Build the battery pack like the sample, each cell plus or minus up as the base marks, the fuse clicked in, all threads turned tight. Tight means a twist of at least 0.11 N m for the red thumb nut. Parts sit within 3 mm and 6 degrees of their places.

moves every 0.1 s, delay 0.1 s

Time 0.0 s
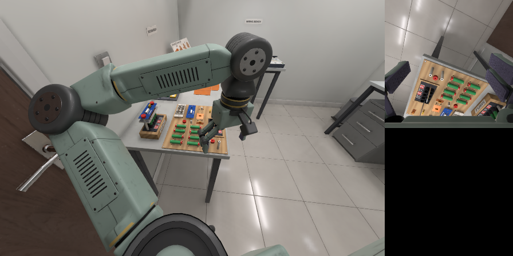C543 R523578312500600500404500471120e437541300 E483543

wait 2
B500498501
B500495502
B500492504
B500490505
B499489506
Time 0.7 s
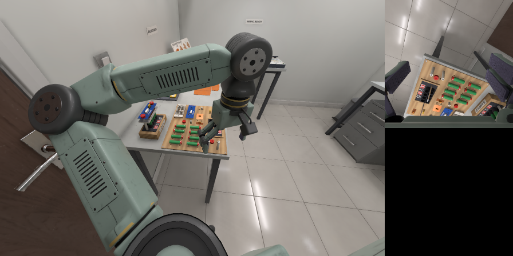C543 R523578312500600500404500471120e436541300 E483543

B499487507
B499484508
B500481510
B500479511
B500477512
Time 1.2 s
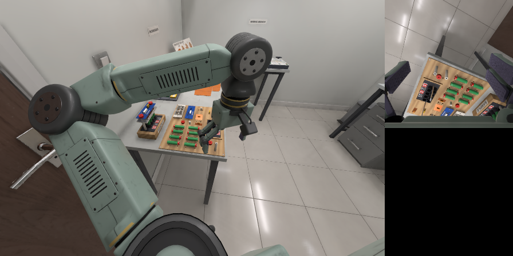C543 R523578312500600500404500471120e436541300 E483543

B499476512
B499474513
B499471515
B499469516
B499467517
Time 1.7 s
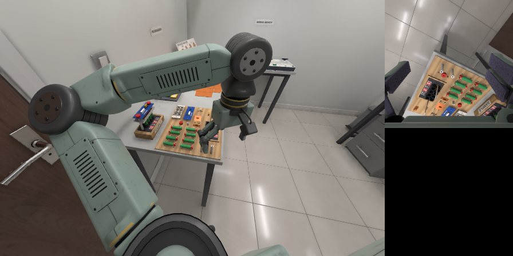C543 R523578312500600500404500471120e436541300 E483543

B500466517
B500465518
B499464519
B499462519
B499460520
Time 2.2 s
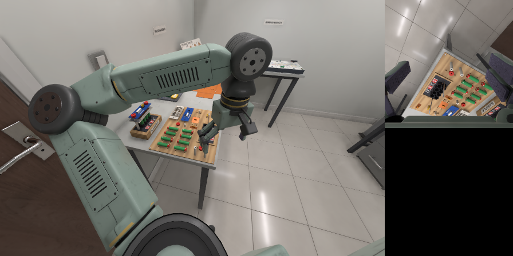C543 R523578312500600500404500471120e435541300 E483543

B499459521
B499458522
B500458522
B500456523
B499455523
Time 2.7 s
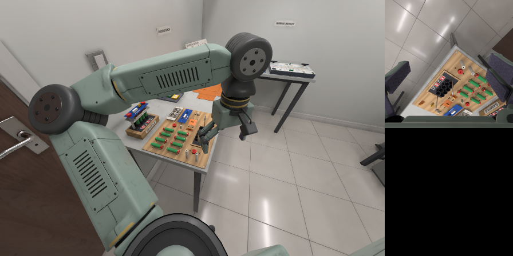C543 R523578312500600500404500471120e435541300 E483543

B499455523
B499454523
B500453524
B500453524
B499453524
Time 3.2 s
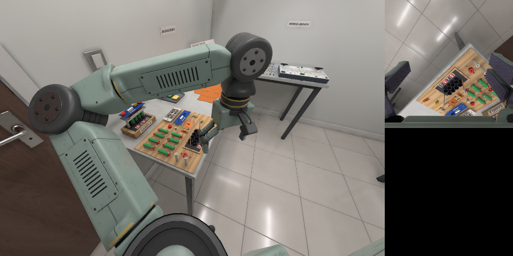C543 R523578312500600500404500471120e435541300 E483543

B499454524
B499452525
B499453524
B499453524
B500453524
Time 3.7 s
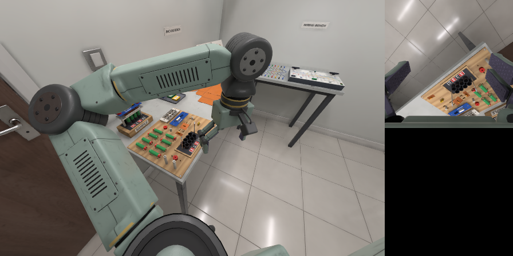C543 R523578312500600500404500471120e435541300 E483543

B500454524
B499454523
B499455523
B499456522
B499457523
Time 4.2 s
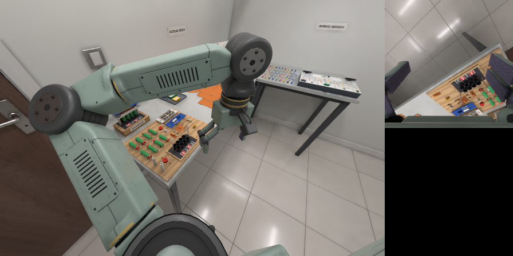C543 R523578312500600500404500471120e436541300 E483543

B499457522
B500459521
B500460520
B499462519
B499463519
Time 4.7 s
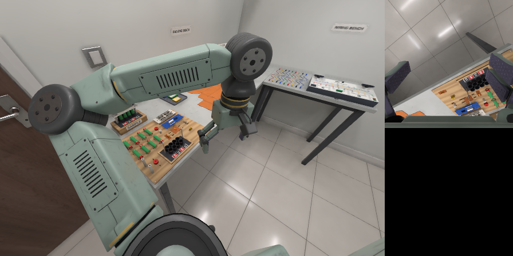C544 R523578312500600500404500471120e437541300 E483543

B499465519
B499466518
B499468517
B500469515
B500472514
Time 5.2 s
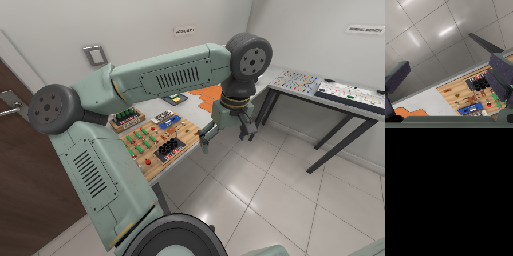C543 R523578312500600500404500471120e435541300 E483543

B499474513
B499476513
B499477512
B500479511
B500481509
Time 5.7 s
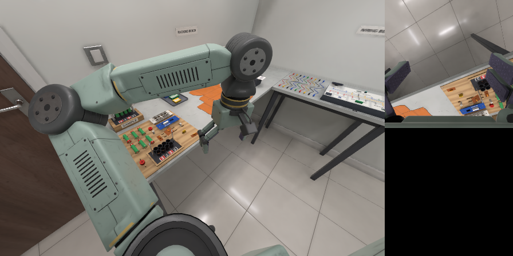C543 R523578312500600500404500471120e436541300 E483543

B500484508
B499487507
B499488506
B500491505
B500493504
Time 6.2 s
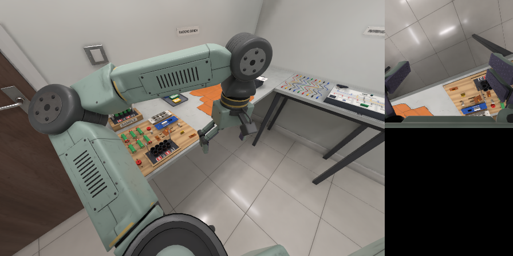C543 R523578312500600500404500471120e436541300 E483543

B500495502
hold
hold
hold
hold
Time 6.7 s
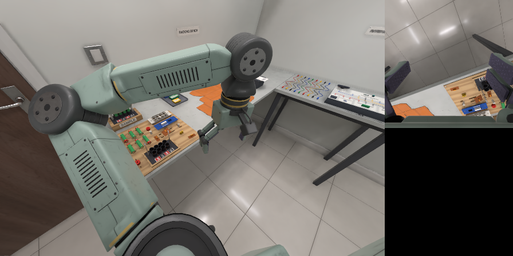C543 R523578312500600500404500471120e437541300 E483543

hold
E503500
E521501
E548503
E572504
E578504
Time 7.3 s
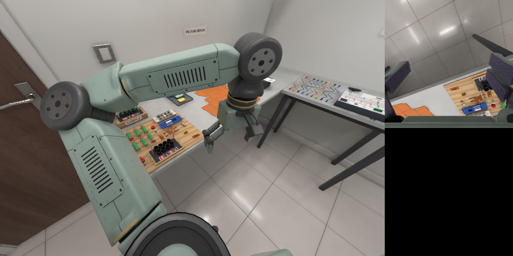C544 R529578310500600500402500478120e442541304 E487543

E561503
hold
hold
hold
hold
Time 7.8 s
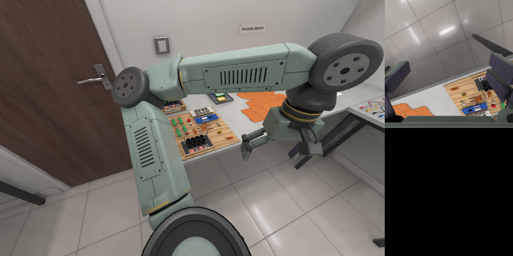C545 R552578298500600500400500507120e467540318 E504544

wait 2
R500499499
R500492496496501498500
R501483492492503496500
R501469486486505492500
R502458479480506490500
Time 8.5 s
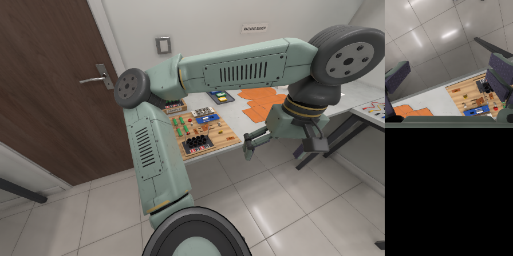C545 R553574296503600494400504509120e467542318 E504544

R501450475477507488500
R500449476477508488500e503513507
R495448477477510488500e504513507
R491447479479511488500e506512507
R488448481480511488500e506510506
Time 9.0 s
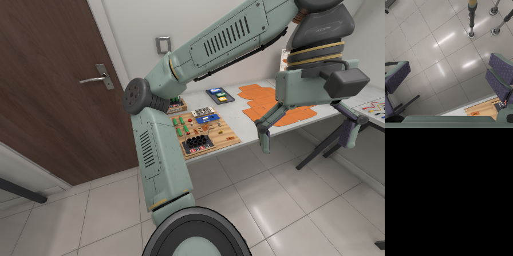C545 R552549284520588456406529516120e468548322 E504544

R485448482481511489500
R481448483482513489500
R477449485482514490500
R473451487483516491500e513506506
R468452489483517491500e513504505
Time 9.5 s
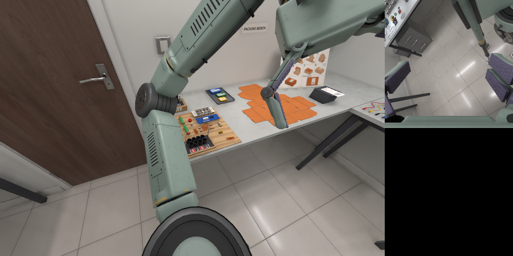C545 R543521275522564426419554522120e473553325 E504544

R464456493484519492500e516505506
R460459496485521494500e520505507
R459466500487522496500e520504506
R461474502489521497500e518503505
R470483504492518498500
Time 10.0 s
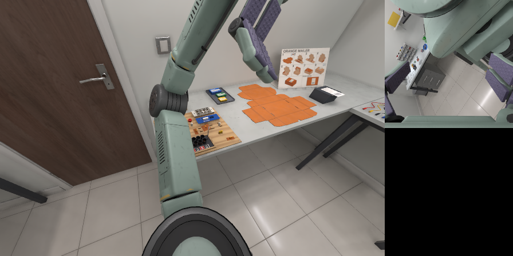C545 R522497272497538408438572531120e483554328 E504544

R478490505495514499500
R478494508497515500500
R474495511497517500500
R477497511498515500500e513505503
R481500511499513500500e510505502
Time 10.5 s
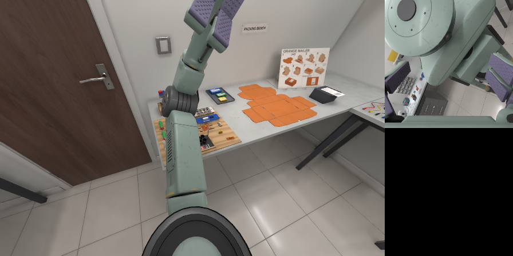C545 R509493275474531409448575541120e489556330 E504544

R480504514500514499500e522511504
R478507519500516498500e534517505
R481509520500515498500e536516504
R484511518500513498500e533516503
R481517523501515496500e540520501
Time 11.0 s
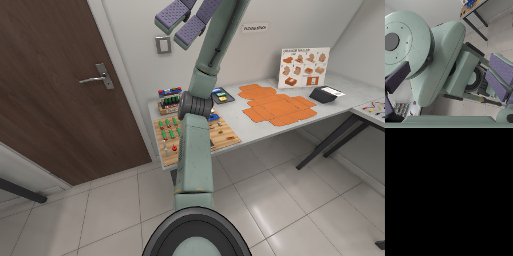C545 R498495283452531418462577552120e501562332 E504544

R478524532502518494500e549522497
R478532538502519491500e555524492
R480536540502518489500e552520489
R483538539502516488500e546516487
R485540538502515487500e545511484
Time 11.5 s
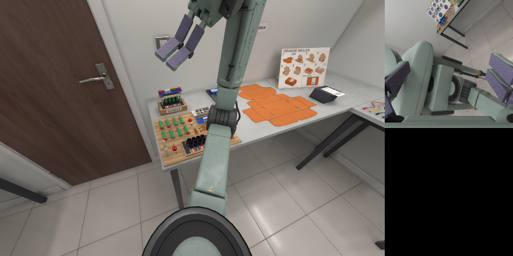C545 R486511302434543438493578562120e530575328 E504544

R488543538502515486500e546508480
R491545538502514485500e544503478
R493544536501513485500e536497480
R494544535502513484500e529495482
R496546534502513482500e523492484
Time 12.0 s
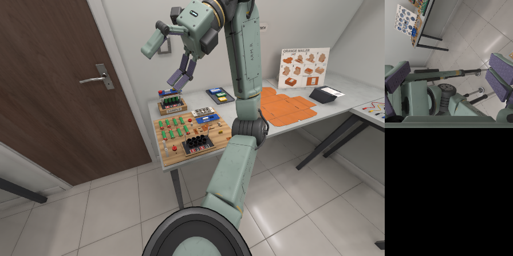C545 R481532320434559453524575561120e547577320 E504544

R497547534503512481500e522483483
R498547534504512480500e524473479
R500546534504512480500e521464478
R502546535505513479500e515457478
R502545536506513478500e506453481
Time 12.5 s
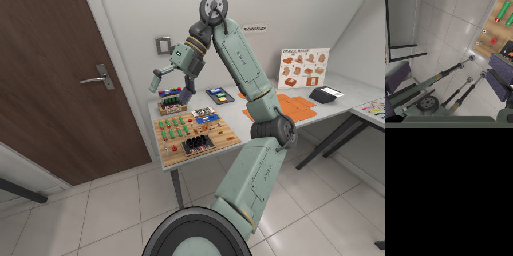C545 R480557338450581469560558555120e559567311 E504544

R504542538509513477500e496455488
R505539538511512477500e488467498
R505535537511512477500
R504532534511511479500
R502523526509509484500
